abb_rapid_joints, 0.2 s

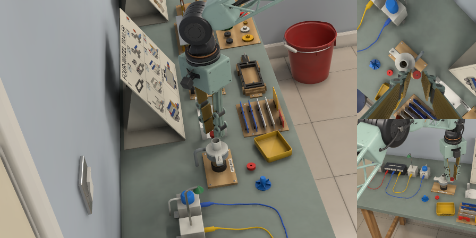R joints 18 62 57 0 62 127, 1004 -308 116, -1 1 -100, 58 -82 -1, 32. Torso joints 165. Camera 1065 984 1196, 2 -78 -62, -99 8 -14
MoveAbsJ [17.6,61.6,57.3,0.3,61.8,127.0], vmax, fine, tool0;
g_MoveTo 32.4;
Set_torso [164.9];

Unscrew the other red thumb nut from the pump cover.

MoveAbsJ [17.5,61.1,58.7,0.0,60.0,127.2], vmax, fine, tool0;
g_MoveTo 0.4;
